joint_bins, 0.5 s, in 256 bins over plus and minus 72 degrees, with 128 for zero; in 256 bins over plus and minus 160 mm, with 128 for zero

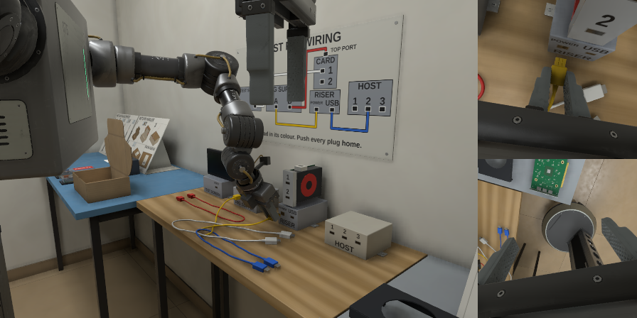R joints 147 46 -122 133 -73 35 -149, 380 -310 379, 0 0 -100, -64 -77 0, 110. L joints 90 9 -129 100 -66 -39 27, 563 178 43, 53 21 -82, 36 -93 -1, 18. Torso joints 754. Camera 243 -630 375, 27 94 -19, 96 -27 -2

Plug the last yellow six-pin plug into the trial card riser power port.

128 128 128 128 128 128 128 255 129 133 131 119 135 138 110 0 128
